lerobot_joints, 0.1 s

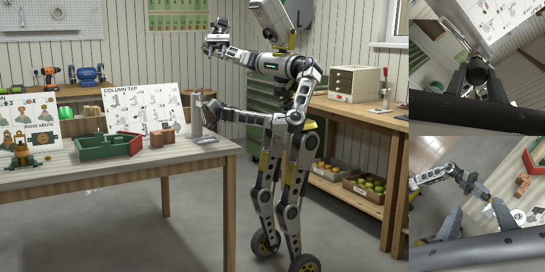R joints 113 56 -67 125 -73 78 29, 368 -106 424, 44 50 -74, 75 -67 0, 52. L joints 40 27 -49 88 -49 52 49, 448 -40 190, -6 -100 0, 64 -4 77, 33. Torso joints 476. Base. Camera 1347 1675 580, -44 -86 -27, -89 46 -1
{"right_j1.pos": 113.3, "right_j2.pos": 56.2, "right_j3.pos": -67.4, "right_j4.pos": 124.5, "right_j5.pos": -73.2, "right_j6.pos": 78.0, "right_j7.pos": 28.8, "right_grip.pos": 47, "left_j1.pos": 39.8, "left_j2.pos": 27.4, "left_j3.pos": -49.2, "left_j4.pos": 87.6, "left_j5.pos": -49.4, "left_j6.pos": 52.4, "left_j7.pos": 48.8, "left_grip.pos": 30, "t1.pos": 476.5, "forward.pos": 0.0, "left.pos": 0.0, "turn_left.pos": 0.0}

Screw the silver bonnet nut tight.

{"right_j1.pos": 113.3, "right_j2.pos": 56.2, "right_j3.pos": -67.3, "right_j4.pos": 124.5, "right_j5.pos": -73.2, "right_j6.pos": 78.0, "right_j7.pos": 28.8, "right_grip.pos": 47, "left_j1.pos": 40.2, "left_j2.pos": 26.1, "left_j3.pos": -50.1, "left_j4.pos": 87.4, "left_j5.pos": -50.3, "left_j6.pos": 51.2, "left_j7.pos": 49.2, "left_grip.pos": 21, "t1.pos": 476.5, "forward.pos": -0.1, "left.pos": 0.0, "turn_left.pos": 0.0}
